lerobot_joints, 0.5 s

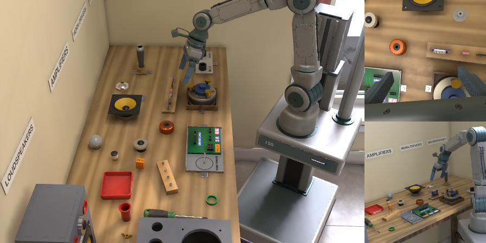R joints 102 6 29 112 15 47 151, 228 -432 186, 30 -20 -93, -78 -61 -12, 110. Torso joints 396. Base. Camera 1470 295 1153, -66 -39 -64, -51 86 0
{"j1.pos": 102.0, "j2.pos": 5.6, "j3.pos": 28.5, "j4.pos": 112.3, "j5.pos": 14.6, "j6.pos": 47.1, "j7.pos": 150.7, "grip.pos": 100, "t1.pos": 395.7, "forward.pos": 0.0, "left.pos": 0.0, "turn_left.pos": 0.0}

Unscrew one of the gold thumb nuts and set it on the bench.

{"j1.pos": 93.6, "j2.pos": 11.8, "j3.pos": 18.6, "j4.pos": 105.4, "j5.pos": -1.8, "j6.pos": 60.6, "j7.pos": 161.1, "grip.pos": 100, "t1.pos": 394.8, "forward.pos": 0.1, "left.pos": 0.0, "turn_left.pos": 0.0}
